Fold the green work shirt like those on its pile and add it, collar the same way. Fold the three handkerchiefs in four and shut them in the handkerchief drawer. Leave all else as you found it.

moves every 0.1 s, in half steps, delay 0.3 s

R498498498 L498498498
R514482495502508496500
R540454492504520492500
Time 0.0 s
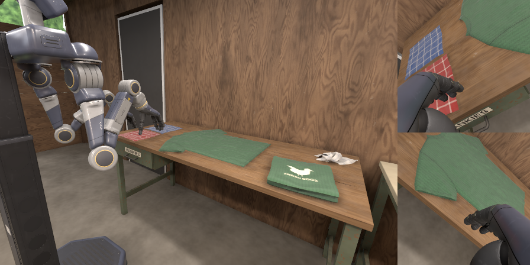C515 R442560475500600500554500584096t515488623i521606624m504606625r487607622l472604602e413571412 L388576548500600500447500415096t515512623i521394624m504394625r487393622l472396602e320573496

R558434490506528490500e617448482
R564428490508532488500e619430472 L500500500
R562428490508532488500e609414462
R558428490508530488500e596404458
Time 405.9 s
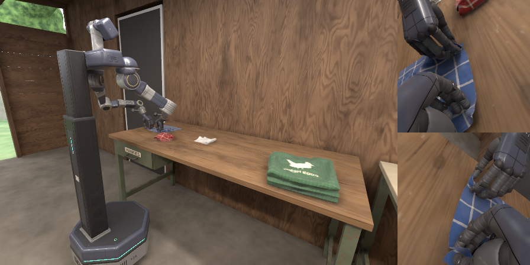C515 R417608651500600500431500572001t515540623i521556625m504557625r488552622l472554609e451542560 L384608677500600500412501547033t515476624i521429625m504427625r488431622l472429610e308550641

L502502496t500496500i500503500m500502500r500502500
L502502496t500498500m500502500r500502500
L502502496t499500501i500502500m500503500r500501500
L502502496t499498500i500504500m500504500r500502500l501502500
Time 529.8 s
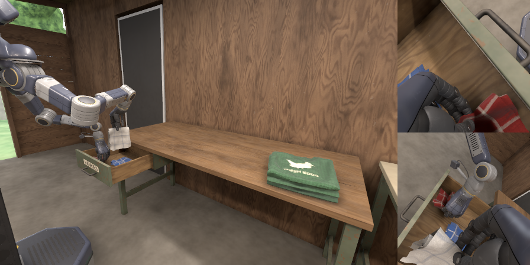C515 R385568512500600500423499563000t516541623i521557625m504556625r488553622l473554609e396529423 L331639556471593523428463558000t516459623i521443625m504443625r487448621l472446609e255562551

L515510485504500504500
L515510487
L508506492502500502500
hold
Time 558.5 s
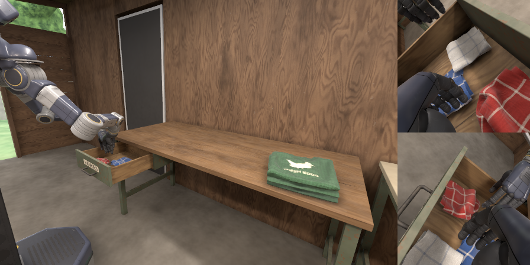C515 R364608526505600496424507565042t515518624i521576626m504576626r488576622l472578609e387547437 L330623573497600502425496566058t515489624i521416626m504417626r487416622l473414609e248559556

L486452493502496502500t500497500i500503500m500502500
L490472494502496502500t500502500m500502500
L498490496t500497500m500501500
Lt500502500i500501500m500501500
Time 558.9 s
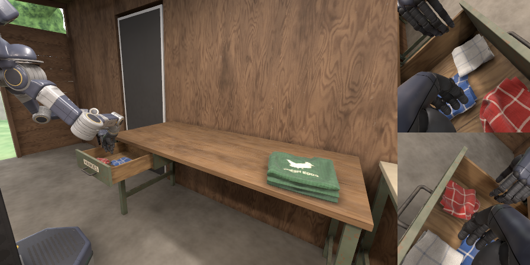C515 R364608526505600496424507565042t515518624i521576626m504576626r488576622l472578609e387547437 L327612572495600504423494563051t515485624i521418625m504419625r487420622l473418609e242559556

hold
L498500500t500502500
hold
R492498488502500498500t501503500i500498500m500499500r500498500l500498500 L492492500
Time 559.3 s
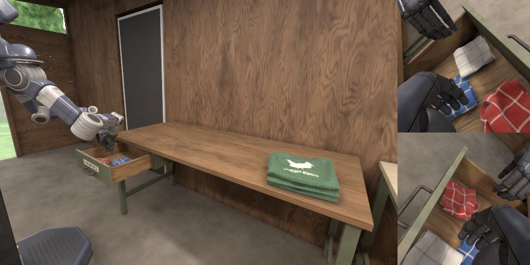C515 R364608526505600496424507565042t515518624i521576626m504576626r488576622l472578609e387547437 L327611571495600504422493562050t515485624i521420625m504420625r487420622l473418609e242559556

R479498467508502496500t501509499i500495499m500497499 L484478503498498498500
R470498453512502494500t500502500i500499500m500499500r500496500l500496500e478510435 L478468505
R466496449514502495500t501512498i500494499m500496499e477508431 L474466505498496496500
R466496451514502495500t500500501i500498500m500497500r500497500l500497500 L474468505498496496500
R468498453512502494500t500500501i500496500m500495500r500496500l500497500 L476468505498496498500
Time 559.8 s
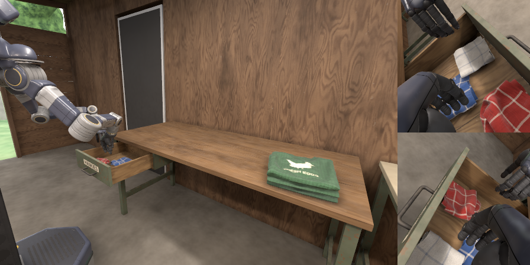C515 R360608520508600501425505566034t515524624i521572625m504574625r488574622l472575609e384549428 L324607572495600504421494562050t515485624i521421625m504420625r487420622l473418609e240559555

R468498453512502494500t499500501i500497501m500496501r500495500l500495500 L476468507498496498500
R468498451512502494500i500496500m500496500 L476468507496496498500
R468498451512502494500t500504500i500495500m500495500r500495500l501495500 L476468507496496498500
R468498451512502494500t501507498i500496499m500498499r500497500 L476468507498498498500e482492503
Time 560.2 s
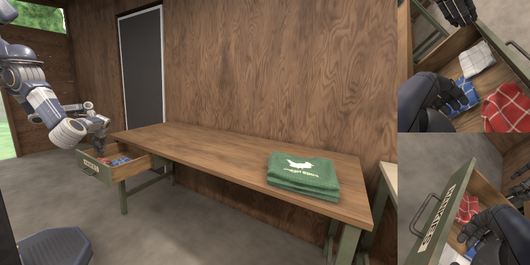C515 R354608511512599510426502568029t515525624i521569625m504570625r488569622l472572609e377550413 L319601573498600502420497559050t515485624i521421625m504420625r487420622l473418609e235560554

R472510457510502496500t501517495i500492498m500496499r500495500l500496500e492466454 L472468509498496498500e480492501
R477530471t500501500i500499500m500499500r500497500l500497500e515468483 L464466513500494498500e478494497
R483546479t500506498i500496499m500497499r500496500l500496500e516484501 L457466518500494500500
R487552481t499494503i500501502m500498501r500497500l500497500e502500502 L457466518500494500500
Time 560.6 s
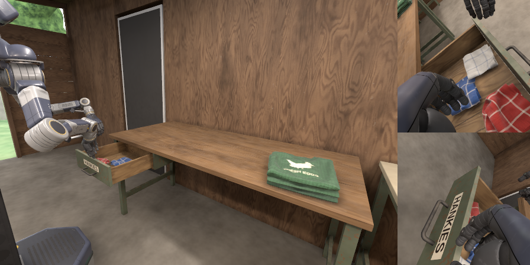C515 R347607501516597519428498569017t516532623i521563625m504565625r488564622l473566609e372544399 L314594575500600500418500557050t515485624i521421625m504420625r487420622l473418609e231558554

R489550486t499498502i500498501m500496501e496508502 L461470517500494500500
R492544492t499498502l500499500e498510508 L468478511500494502500
R498542496t501509497i500494498m500497499e502510512 L476482505500496502500
R500542498t503522491i499487495m500494497e503510514 L478484505500496500500
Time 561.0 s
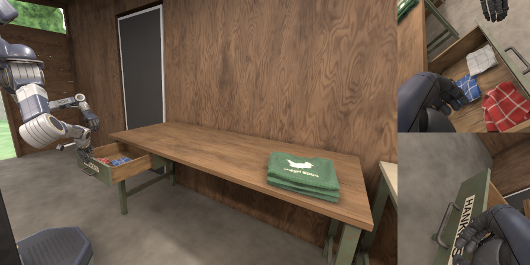C515 R344619496517597520428498569011t515535624i521560626m504561625r488559622l472561609e373543399 L304586580500600500415500553050t515485624i521421625m504420625r487420622l473418609e226557553

R500542500t500498501i500501500m500499500e503512516 L478484507500494500500
R500540500e503512518 L476484507
R500530498e503508514 L482488505500498500500
R498514498i500501501e504504508 L490494502500498500500
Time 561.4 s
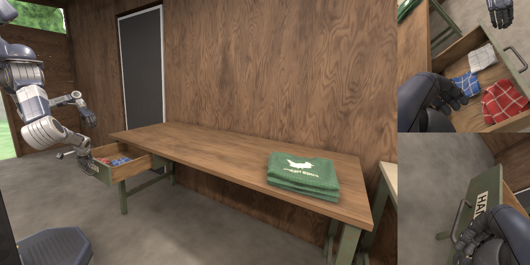C515 R344628496516597520428498569000t515544621i521555624m504556624r488559622l472561609e373546402 L299582582500600500413500549050t515485624i521421625m504420625r487420622l473418609e223557552

Rt500499500e502502502
L500500498
hold
hold
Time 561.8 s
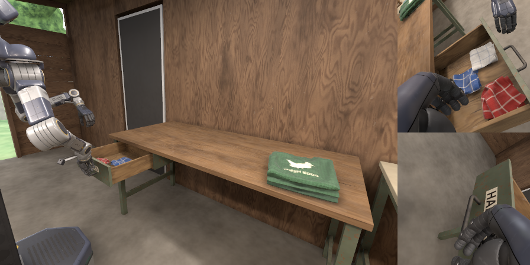C515 R343633496516597520428498569008t515535625i521559625m504558625r488559622l472561609e374547404 L297581582500600500412500548050t515485624i521421625m504420625r487420622l473418609e222557552

hold
L502498498
hold
hold
hold
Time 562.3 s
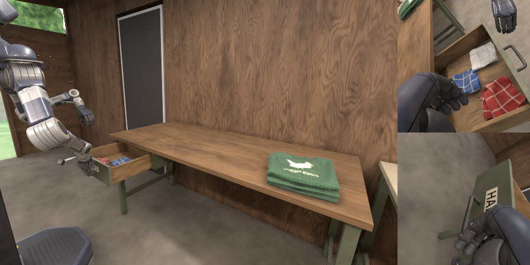C515 R344632496516597520428498569008t515535624i521558626m504558625r488559622l472561609e374547404 L297581582500600500412500548050t515485624i521421625m504420625r487420622l473418609e222557552

R504500506
R508500512
R511500514
R513498517
R513498517502500500500
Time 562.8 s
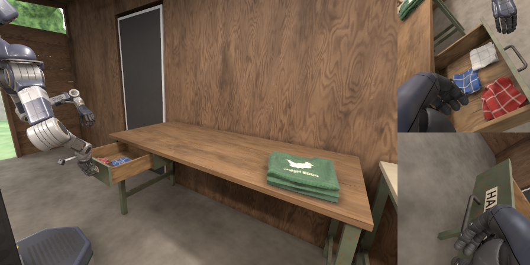C515 R344633497516597520428498569008t515535624i521558626m504558625r488559622l472561609e374547405 L297581582500600500412500548050t515485624i521421625m504420625r487420622l473418609e222557552

R513500517504504498500
R517502519506506496500
R523502525506508496500e490512506
R529504531508508496500l493503501e492514508
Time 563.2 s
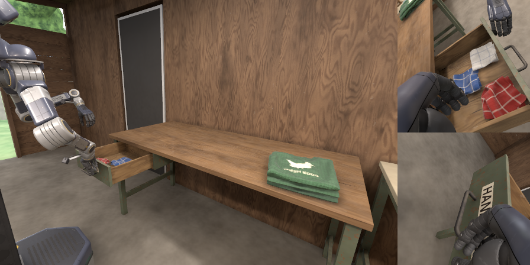C515 R347632500516596521428498569008t515535624i521558626m504558625r488559622l476560609e376547408 L297581582500600500412500548050t515485624i521421625m504420625r487420622l473418609e222557552

R533504535508510498500l491503501e494514510
R537502537508512498500l489504501
R541502540508512496500l488504502
R544502544510514496500r500498499l486504502
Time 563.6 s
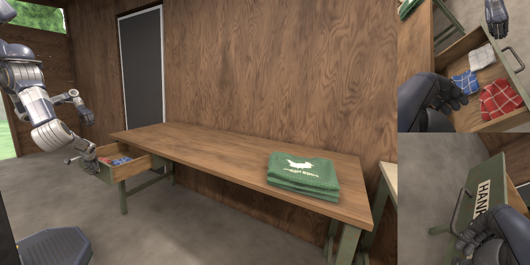C515 R350633505520594526430495571008t515535624i521558626m504558625r488560622l481559608e374550408 L297581582500600500412500548050t515485624i521421625m504420625r487420622l473418609e222557552

R546502546512516498500l485503502
R548502546514516499500l484503502
R548502546514514497500l484503501
R548502548514514497500l483503501
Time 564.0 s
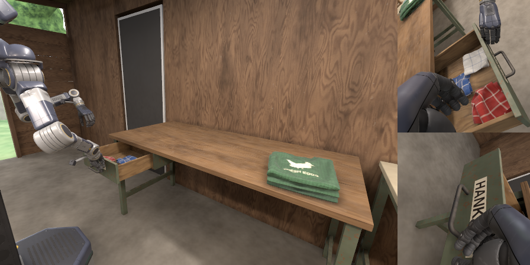C515 R356634513525592531435492575008t515535624i521558626m504558625r487562623l481561608e374553412 L297581582500600500412500548050t515485624i521421625m504420625r487420622l473418609e222556552

R550502548514516499500l483503501
R550500548514516499500l483503501
R552500548514516499500l483503501e542480560
R552500548514514499500l482503500e542478566
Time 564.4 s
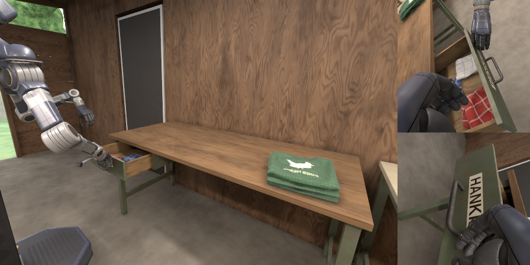C515 R364635524531587539441485579008t515535624i521558626m504558625r488559622l477561609e378553419 L297581582500600500412500548050t515485624i521421625m504420625r487420622l473418609e222556552

R554502548516514499500l481503500e528486559
R552502550516514499500e514496553
R552500548514514499500l483504501e508498550
R550500546514514499500l485504501
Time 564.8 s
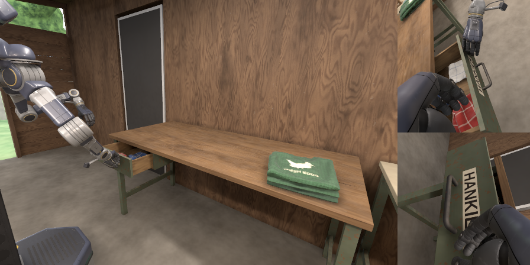C515 R372635534536582546447477582008t515535624i521558626m504558625r488559622l477559608e384550431 L297581582500600500412500548050t515485624i521421625m504420625r487420622l473418609e222556552

R550500546516512499500l487504502
R548500544514510501500l488504502
R547498540512510500500r499502501l490504502
R535498525508508500500l489505501
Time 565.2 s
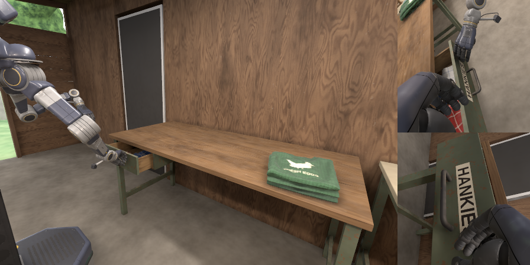C515 R379636543541575552453469583008t515535624i521558626m504558625r488557621l475559608e384551441 L297581582500600500412500548050t515485624i521421625m504420625r487420622l473418609e222556552

hold
R518496503r499503502l489504501
hold
Rr499504502
